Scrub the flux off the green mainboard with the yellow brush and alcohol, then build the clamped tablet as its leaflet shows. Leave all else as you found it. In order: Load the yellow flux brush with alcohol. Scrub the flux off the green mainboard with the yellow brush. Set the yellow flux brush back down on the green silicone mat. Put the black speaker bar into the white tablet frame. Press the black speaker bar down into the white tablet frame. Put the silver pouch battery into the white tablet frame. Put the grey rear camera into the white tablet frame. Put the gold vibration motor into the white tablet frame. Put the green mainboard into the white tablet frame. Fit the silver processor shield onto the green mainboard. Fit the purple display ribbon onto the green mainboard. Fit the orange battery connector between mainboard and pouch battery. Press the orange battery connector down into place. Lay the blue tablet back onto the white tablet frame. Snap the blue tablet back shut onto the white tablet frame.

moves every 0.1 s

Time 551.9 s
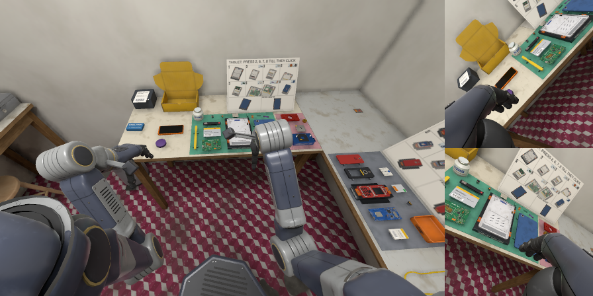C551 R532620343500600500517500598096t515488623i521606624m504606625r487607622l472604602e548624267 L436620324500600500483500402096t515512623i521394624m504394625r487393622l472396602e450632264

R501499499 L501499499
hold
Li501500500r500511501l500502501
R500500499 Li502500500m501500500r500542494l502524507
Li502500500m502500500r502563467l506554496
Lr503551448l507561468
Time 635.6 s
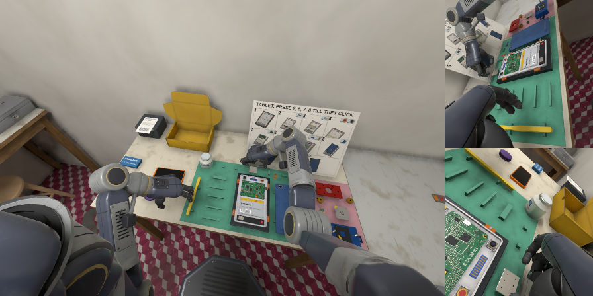C551 R538664356499600500402499518027t516518607i516576607m507543574r490540566l478539559e557617279 L463642306500600500406501467078t515500624i524407625m506407625r490460566l479461560e451632238

hold
hold
hold
R500505499
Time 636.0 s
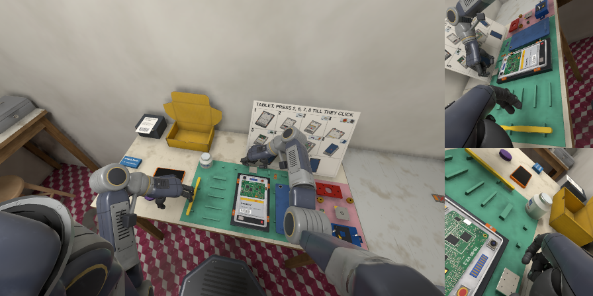C551 R538665356499600500402499518027t516518607i516576607m507543574r490540566l478539559e557617279 L463642306500600500406501467078t515500624i524407625m506407625r490460566l479461560e451632238

R500512499
R500512499501499499500
R500508499
R500507499500500500500
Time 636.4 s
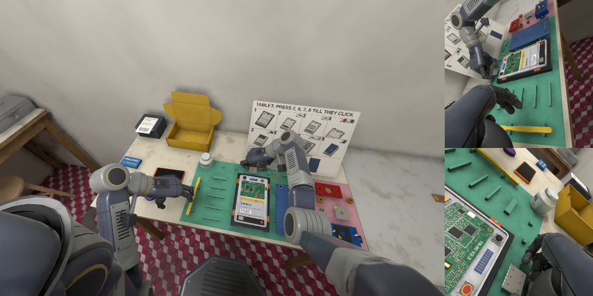C551 R538670356500600500402500518027t516518607i516576607m507543574r490540566l478539559e557617279 L463642306500600500406501467078t515500624i524407625m506407625r490460566l479461560e451632238

R500506499
hold
R500500499
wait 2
Rt501505500i501495500
hold
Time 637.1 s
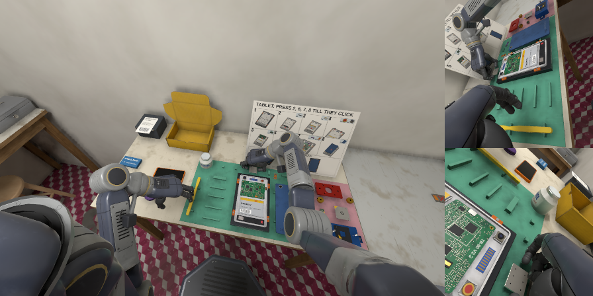C551 R538671356500600500402500518026t516518607i516575607m507543574r490540566l478539559e557617279 L463642306500600500406501467078t515500624i524407625m506407625r490460566l479461560e451632238

hold
Ri500495501
Rt500501500
Rt500499500i500495500
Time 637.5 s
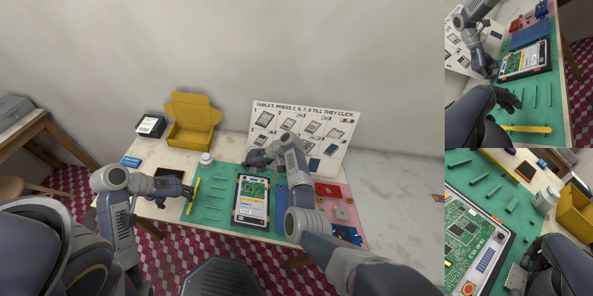C551 R538671356500600500402500518019t517523607i517569608m507543574r490540566l478539559e557617279 L463642306500600500406501467078t515500624i524407625m506407625r490460566l479461560e451632238

Rt500500499i500499499
Rt500503499i501497498m500500498r500500499l501500499
Rt500505498i501497498m500500497r500500497l501501497
Ri501496498m500500497
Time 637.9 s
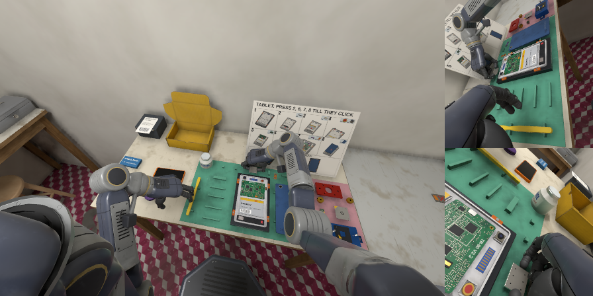C551 R538671356500600500402500518018t517523607i517569608m507543572r491540565l479539558e557617279 L463642306500600500406501467078t515500624i524407625m506407625r490460566l479461560e451632238

R501496499t500505499i501494498m500500497r500500497
R501491499t500504499m500500497r500500497l500500498
R500486497m500500497l500500498
R498482494m500500497r500500497l500500498
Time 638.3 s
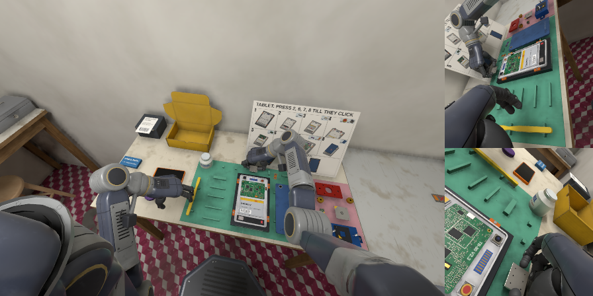C551 R538668356500600500402500518018t517523607i517569608m507543569r491540561l479540555e557617279 L463642306500600500406501467078t515500624i524407625m506407625r490460566l479461560e451632238

R495484484m500500497r499500497l500501498
R491492471
R489499461m500500497r500501498l500501498
R487501457
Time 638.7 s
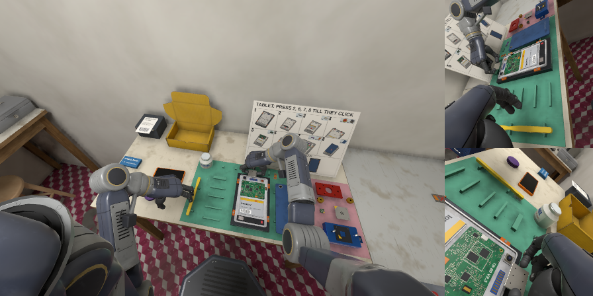C551 R535664344500600501402500518018t517523607i517569608m507543565r490540558l478541553e555624268 L463642306500600500406501467078t515500624i524407625m506407625r490460566l479461560e451632238

R489502461
R492502471m500501499r500501499l500501499
R495501483
R498500493
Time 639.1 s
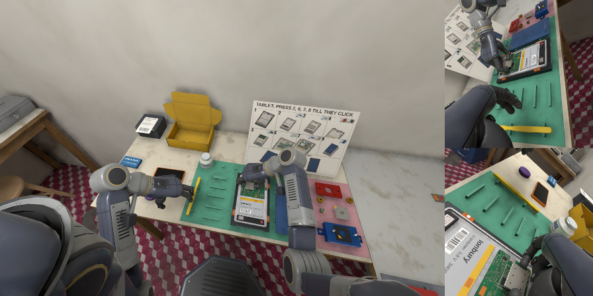C550 R531664332500600501402500518019t517523607i517569608m507544563r490541557l478542551e555629257 L463642306500600500406501467078t515500624i524407625m506407625r490460566l479461560e451632239

R500500498m500501499r499501499
hold
hold
R500503499t500507497i501491497m500500501r500501500l501499500
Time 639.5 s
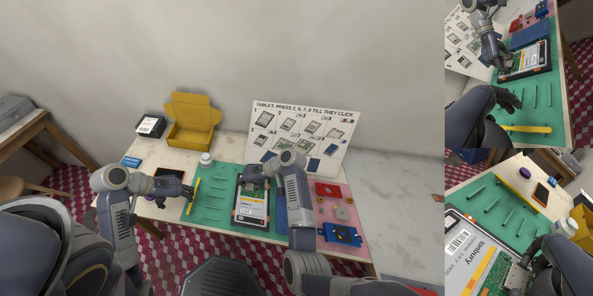C551 R531665331500600500402500518019t517523607i517569608m507545563r490542556l478542551e555629256 L463642306500600500406501467078t515500624i524407625m506407625r490460566l479461560e451632239

R500507499t501510496i502489495
R500508499500501500500
R501506500t501511496i502488495
R501504499t500511496m500500499
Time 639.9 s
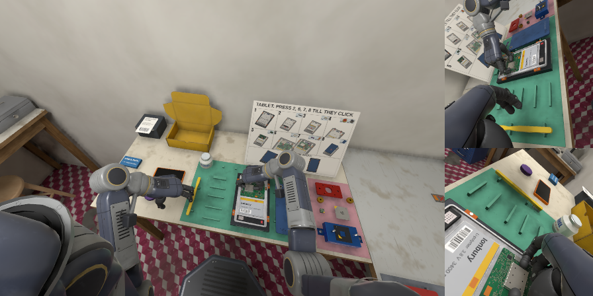C551 R531668332500600500402500519019t518523607i518569608m507545564r490543556l479541551e555629256 L463642306500600500406501467078t515500624i524407625m506407625r490460566l479461560e451632239

R500504499
R500504499
hold
R500502499
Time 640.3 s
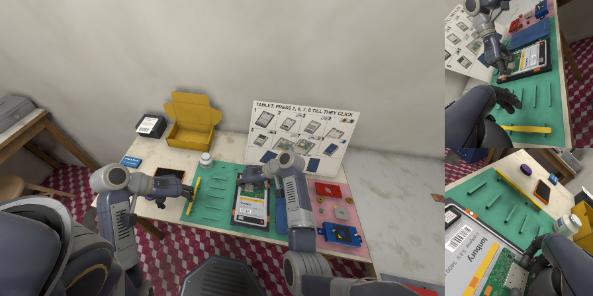C550 R531668332500600500402500519019t518523606i518569608m507545563r490543556l479541551e555630256 L463642306500600500406501467078t515500624i524407625m506407625r490460566l479461560e451632239

R500500499
hold
R500500499
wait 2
Rt500505499i500494498
Rt501500500i500499500
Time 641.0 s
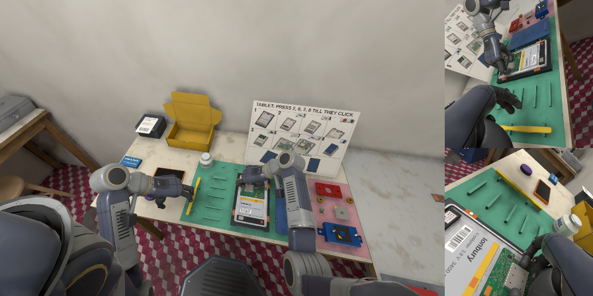C551 R531668332500600500402500519019t517523607i518569608m507545563r490543556l479541551e555629256 L463642306500600500406501467078t515500624i524407625m506407625r490460566l479461560e451632239

Rt500498500i500502500
Rt500497500i500503500
Rt499495500i500506500m500500501
Ri499506500m500499505r500498504l500499504
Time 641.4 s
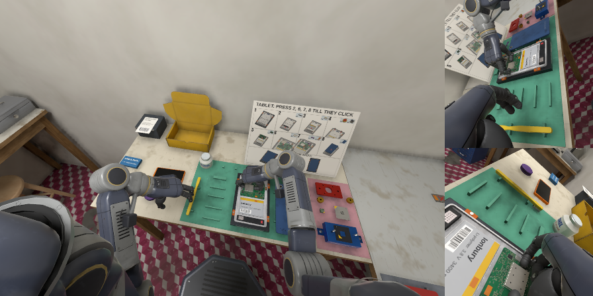C551 R531668331500600500402500519023t517520607i518572608m507545563r490543556l479541551e555629256 L463642306500600500406501467078t515500624i524407625m506407625r490460566l479461560e451632238

Rt499498500m500498507r500499503l500499503
Ri498503499m500498508r500498507l500498506
Ri499501499m500500506
Ri500499500m500501504r500499505l501499504
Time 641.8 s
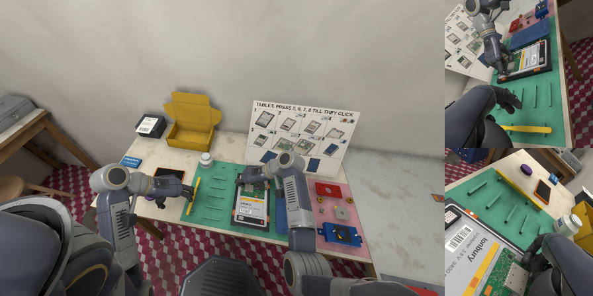C551 R531668331500600500402500519027t516518607i516577608m507543571r490541562l478539556e555629256 L463642306500600500406501467078t515500624i524407625m506407625r490460566l479461560e451632239

Rr500500502
Ri500499500r500500502
R501494499m500500501l500500501
R503487500
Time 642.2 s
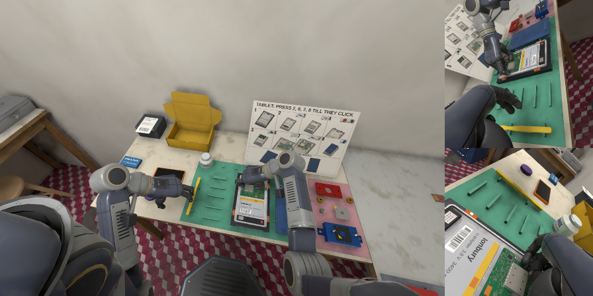C551 R531667331500600500402500519027t516518607i516576608m507544574r490540566l479539559e555629256 L463642306500600500406501467078t515500624i524407625m506407625r490460566l479461560e451632238

R510486501502500500500
R520491503504501499500
R531497505506501498500
R541500508508502498500
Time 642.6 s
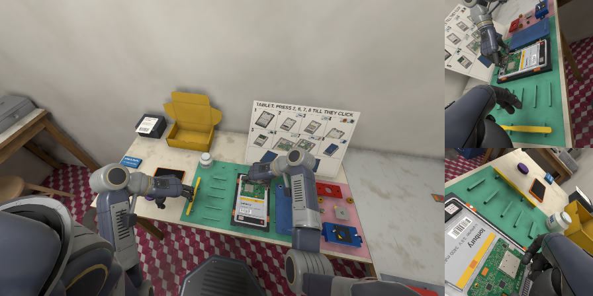C551 R537663333501600504402500519027t516518607i516576607m507544574r490540566l479539560e556629256 L463642306501600500406501467078t515500624i524407625m506407625r490460566l479461560e451632238

R547501509510502498500
R549502509510502497500
R549502509510502497500
R549502510510502498500
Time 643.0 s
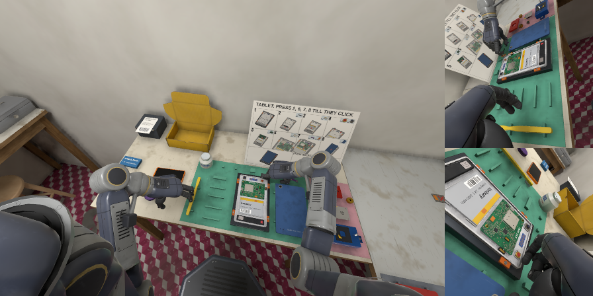C551 R561664339505598521403500523027t516518607i516576607m507544574r490540566l479539560e560629257 L463642306500600500406501467078t515500624i524407625m506407625r490460566l479461560e451632239

R547502509510502498500
R543501509509502497500e506497508
R535501507508502497500
R525500504506501498500
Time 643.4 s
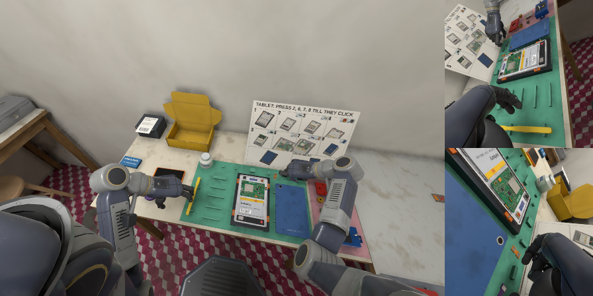C551 R578665343508594532403500525027t516518607i516576607m507544574r490540566l479539560e563628260 L463642306500600500406500467078t515500624i524407625m506407625r490460566l479461560e451632239

R515500502503501499500
R506500501
hold
R499499499
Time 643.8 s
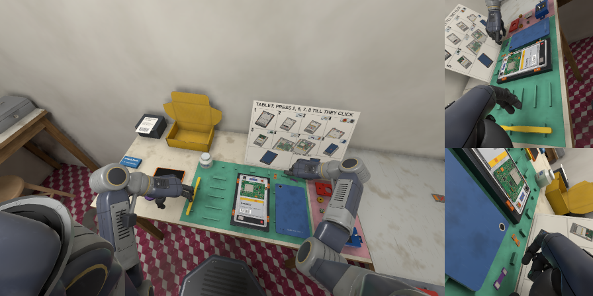C551 R584665344510593536404500526027t516518607i516576607m507544574r490540566l479539560e564627261 L463642306500600500406500467078t515500624i524407625m506407625r490460566l479461560e451632239

hold
R499504499500499500500
R499512499
R499515499500499500500
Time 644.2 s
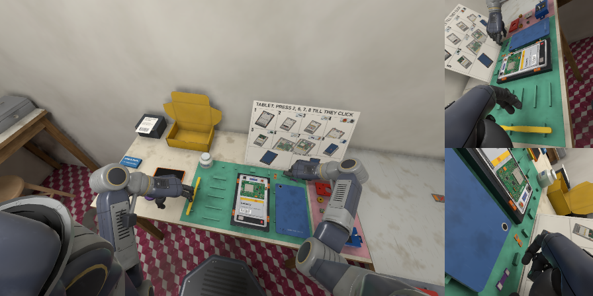C551 R584667344510593536403500526027t516518607i516576607m507544574r490540566l479539560e564627261 L463642306500600500406500467078t515500624i524407625m506407625r490460566l479461560e451632239

R499513499
R500510499501499500500
R500508499
R500505499
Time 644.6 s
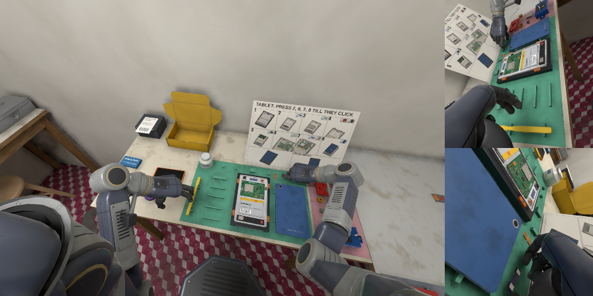C551 R584672344509593537403500524027t516518607i516576607m507544574r490540566l479539560e564628260 L463642306500600500406500467078t515500624i524407625m506407625r490460566l479461560e451632239

hold
hold
hold
Rt501505500i501495500
hold
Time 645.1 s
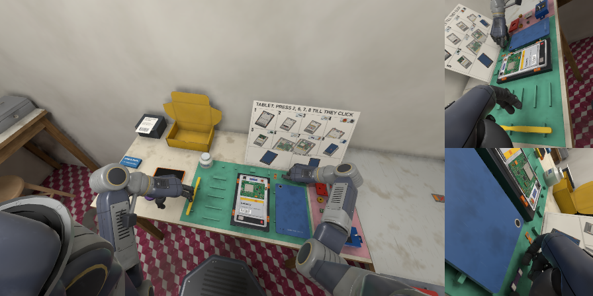C551 R583673344509593537403500524023t517520607i517573607m507544574r490540566l479539560e564628260 L463642306500600500406500467078t515500624i524407625m506407625r490460566l479461560e451632239

Ri500495500
Ri500495500
Ri501495500
Rt499498500i500495500
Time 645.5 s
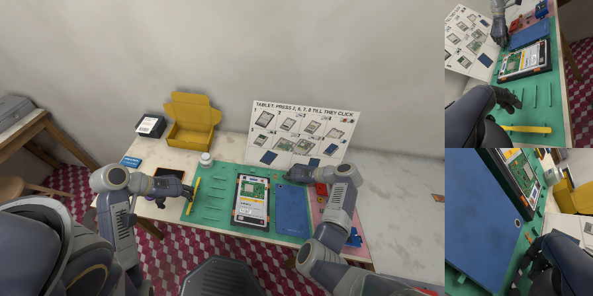C551 R583673344509593537403500524017t517523607i517567608m507544574r490540566l479539560e564628260 L463642306500600500406500467078t515500624i524407625m506407625r490460566l479461560e451632239

Rt499496499i501495500
R500500499t500502499i500499499
Rt501506499i501497499m500500497r500500497l500500498
Rl501500497
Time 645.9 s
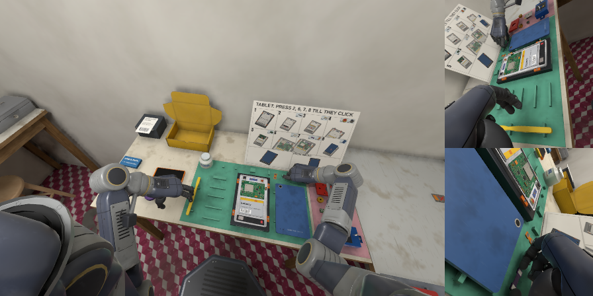C551 R584673344509593537403500524017t517523606i517566608m507544574r490540565l479539559e564628260 L463642306500600500406500467078t515500624i524407625m506407625r490460566l479461560e451632239

R499497499t500504499m500500497r500500497
R499493499i500496498m500500497r500500497l501501497
R499486499t500504499i500496498m500500497r500500497
R498478499t500503499i500497499m500500497r500500497l500500498
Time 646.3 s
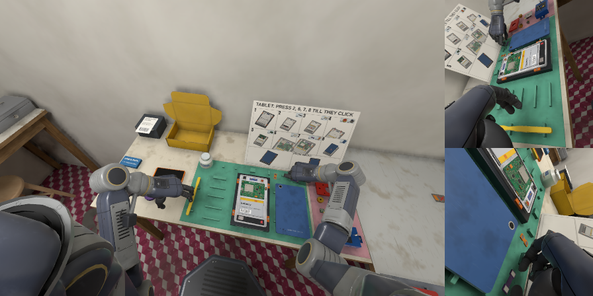C551 R583670344509593537403500524011t517527605i518562606m507544569r490540561l479540555e564628260 L463642306500600500406500467078t515500624i524407625m506407625r490460566l479461560e451632238

R493478497t501502501i500499502m500500505r500500505l500499504
R484485494500499500500t500504501i500497502
R479493492t500504501i500497501l500500504
R486497495t500504500i500495500
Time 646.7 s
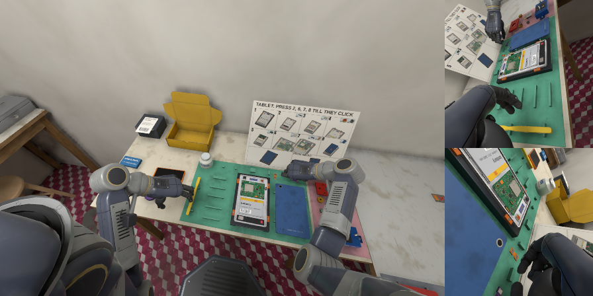C551 R577663342509593537403500523004t517532606i518559608m507544574r490540566l479539559e562629257 L463642306500600500406500467078t515500624i524407625m506407625r490460566l479461560e451632239

Rt500504500i500495500
Rt500503500i500495500
Rt500503500i501495500
Rt500503500
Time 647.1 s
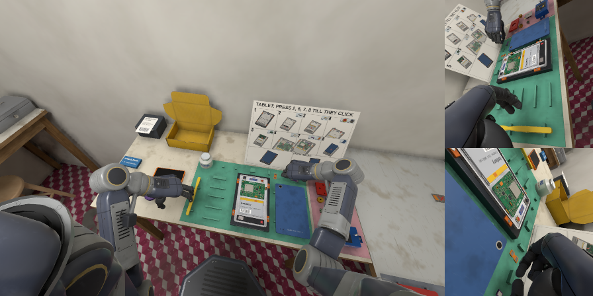C551 R576663342509593537403500523000t517535606i519553608m507544574r490540566l479539559e562629257 L463642306500600500406500467078t515500624i524407625m506407625r490460566l479461560e451632239

Rt500503500
R501500499498500500500t500494500i498512500
R504501500495500501500t499484500i497520500
R508502502492500502500t499482500i497521499
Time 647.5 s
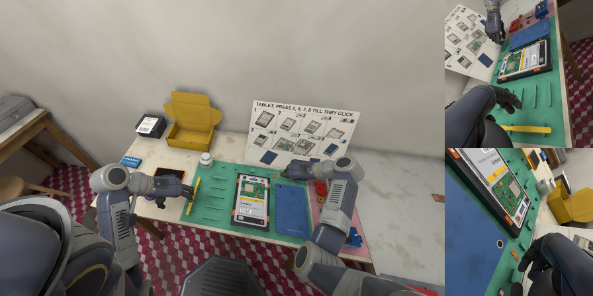C550 R578664342508594532403500523013t517527607i517566608m507544574r490540566l479539559e563628259 L463642306500600500406501467078t515500624i524407625m506407625r490460566l479461560e451632239

R510504503488499503500t499489500
R512504504486499503500t499495500
R512504503486500503500t500498500
R511504502488500503500
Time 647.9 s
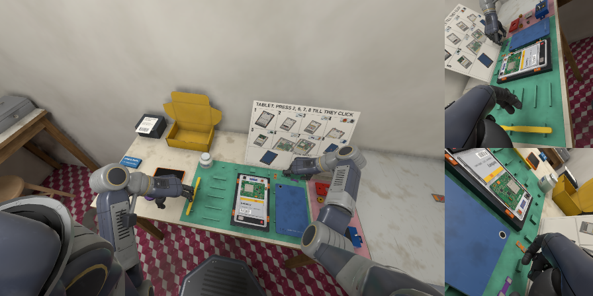C551 R582666343503599514403500523025t516519607i516575607m507544574r490540566l479539559e568623269 L463642306500600500406500467078t515500624i524407625m506407625r490460566l479461560e451632238

R508503502491499502500
R505501501495500501500
R501499499498500500500
hold
